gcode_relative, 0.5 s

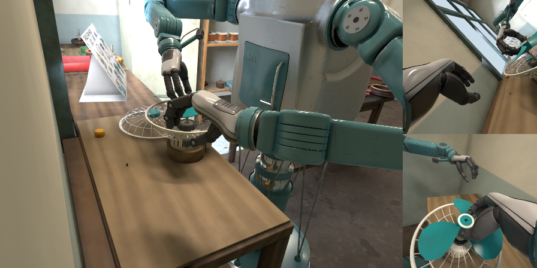R 381 -7 182, -29 36 -89, 71 71 6, 37, tips 15 19 125, 21 72 125, 4 70 125. L 490 213 206, 35 -60 -72, -36 62 -70, 28, tips 15 -25 125, 21 -68 125, 4 -69 125. Base. Camera 684 630 440, -44 -77 -46, -89 46 6

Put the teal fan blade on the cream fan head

T1 G91 G1 X-1.0 Y0.2 Z-20.9 A0.0 B0.0 C0.0 S22.2
T2 G91 G1 X0.0 Y0.0 Z0.0 A0.0 B0.0 C0.0 S28.4
